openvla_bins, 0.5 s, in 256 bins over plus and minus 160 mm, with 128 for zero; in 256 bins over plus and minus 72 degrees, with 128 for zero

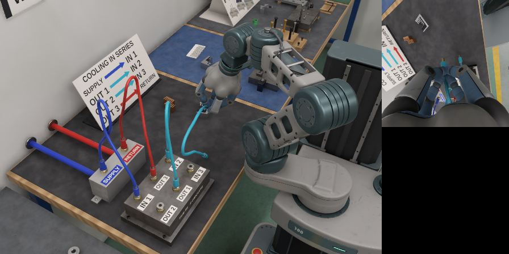R 63 -66 1188, -23 56 79, -13 79 -60, 1, tips 0 -7 159, 10 0 160, 0 14 157, -13 0 156. Base. Camera 1833, 0 -73 -69

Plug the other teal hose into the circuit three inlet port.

108 144 100 112 112 124 0 128 125 130 131 128 130 128 131 130 125 128 130 128 128 128
